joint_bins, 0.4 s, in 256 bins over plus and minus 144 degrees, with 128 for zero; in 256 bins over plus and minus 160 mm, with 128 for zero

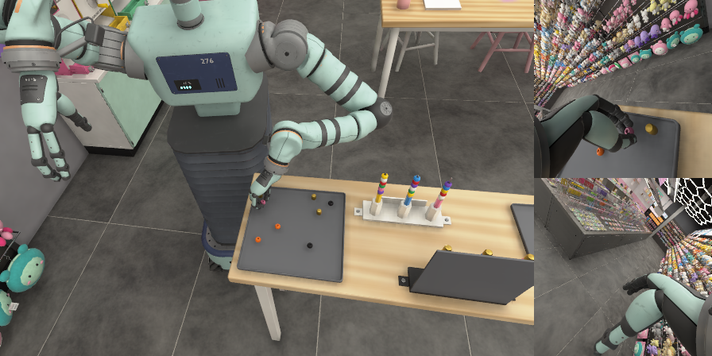R joints 139 56 -90 88 -111 98 -149, 527 -84 1251, 0 0 -100, 100 0 0, 81, tips 13 -10 103, 18 89 104, 3 90 105. L joints 19 55 -32 142 63 -83 46, 343 152 827, 0 0 -100, -72 69 0, 9, tips 13 -27 105, 20 -48 105, 6 -49 106. Torso joints 216. Base. Camera 866 248 1592, -62 -9 -78, -3 100 -9

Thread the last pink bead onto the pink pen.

128 128 128 128 128 128 128 255 128 128 128 128 128 128 128 128 128 128 138 139 128 139 130 131 22 128 128 128 128 128 128 128 128 128 128 128 128 128
